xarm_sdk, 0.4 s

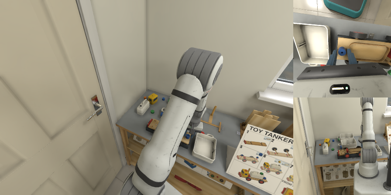R 71 -448 846, 1 0 -100, 93 38 1, 33. Base. Head -51 39. Camera -23 83 1534, 49 -60 -63, -78 -63 0
arm.set_servo_cartesian([70.6, -448.2, 846.3, 179.6, 0.1, 112.2])
arm.set_gripper_position(254)
base.move(0.0, 0.0, 0.0)
head.move(-50.9, 39.0)

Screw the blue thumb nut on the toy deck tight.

arm.set_servo_cartesian([70.4, -448.3, 846.9, 180.1, 0.2, 154.4])
base.move(0.1, 0.0, 0.0)
